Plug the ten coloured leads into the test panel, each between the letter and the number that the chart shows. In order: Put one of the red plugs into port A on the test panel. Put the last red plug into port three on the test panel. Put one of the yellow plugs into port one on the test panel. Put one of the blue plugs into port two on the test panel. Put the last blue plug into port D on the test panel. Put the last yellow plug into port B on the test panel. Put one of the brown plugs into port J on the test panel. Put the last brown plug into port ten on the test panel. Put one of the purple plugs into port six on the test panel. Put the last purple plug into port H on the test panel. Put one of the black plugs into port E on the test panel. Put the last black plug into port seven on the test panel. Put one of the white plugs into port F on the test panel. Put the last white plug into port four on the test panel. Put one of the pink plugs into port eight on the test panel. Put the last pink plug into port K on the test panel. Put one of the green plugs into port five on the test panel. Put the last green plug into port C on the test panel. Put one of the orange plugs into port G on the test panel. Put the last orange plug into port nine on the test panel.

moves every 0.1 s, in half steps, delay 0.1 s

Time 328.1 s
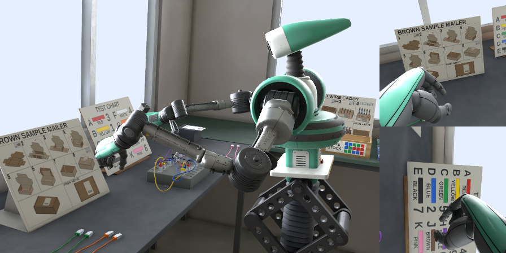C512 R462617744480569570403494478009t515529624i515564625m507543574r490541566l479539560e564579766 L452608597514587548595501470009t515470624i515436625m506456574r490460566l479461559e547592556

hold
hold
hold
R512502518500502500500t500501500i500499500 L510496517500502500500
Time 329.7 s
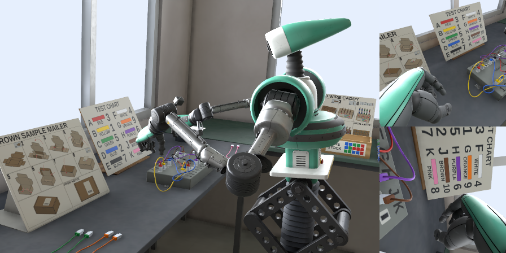C512 R497629797496574568400494501006t515531624i516562625m507543574r490540566l479539560e604575788 L479609649527587541582501443009t515470624i515436625m506456574r490460566l479461559e544597561

R575542608496514500500 L545500588502516500500
R565538595498512502500 L534500565502512500500
R551538573498510502500 L525498543502508500500
R529540542 L511500522500504500500
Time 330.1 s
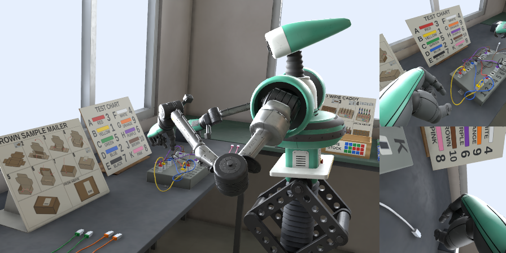C512 R513639821503576565401494512006t515531624i516562625m507543574r490540566l479539560e615573790 L489609669533587538574501433009t515470624i515436625m506456574r490460566l479461559e536600569

R510540515e494504499
R500528500
hold
hold
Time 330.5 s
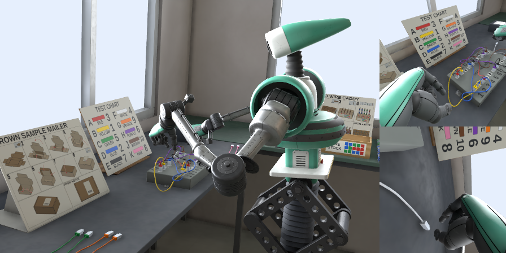C512 R516645824504576565401494514006t515531624i516562625m507543574r490540566l479539560e616573789 L490609670533587537574501432009t515470624i515436625m506456574r490460566l479461559e535601571

L502498500
R502502500
R500514500
R500528500
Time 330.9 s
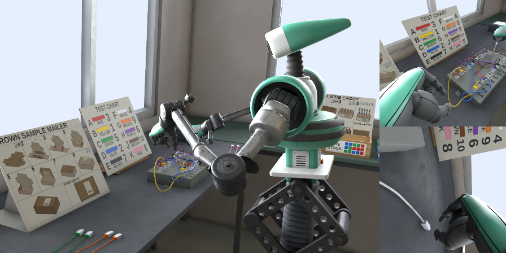C512 R516646824504576565401494514006t515531624i516562625m507543574r490540566l479539560e616574789 L490609670533587537574501432009t515470624i515436625m506456574r490460566l479461559e535601571

R500534498
R500532500
R500530498
R500524500
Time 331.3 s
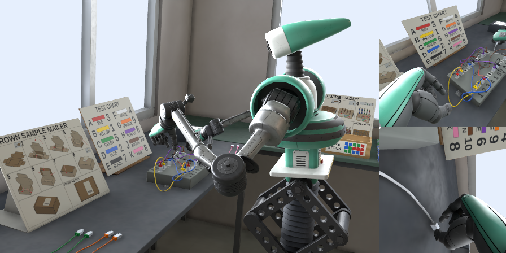C512 R516653824504576565401494514006t515531624i516562625m507543574r490540566l479539560e614576789 L490609670533587537574501432009t515470624i515436625m506456574r490460566l479461559e535601571

R500514500
R500506500
Rt502500501
hold
Rt502501501i500499501
Rt502505500i500497500
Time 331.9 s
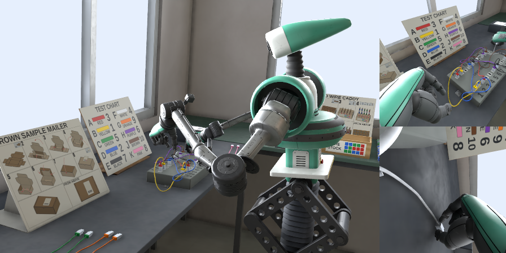C512 R515655824504576565401494514006t513531624i516562625m507543574r490540566l479539560e613578788 L490608670533587537574501432009t515470624i515436625m506456574r490460566l479461559e535601571

Rt502506500i500495500
Rt502506500i500494500
Rt502506500
Rt503506500i501494500
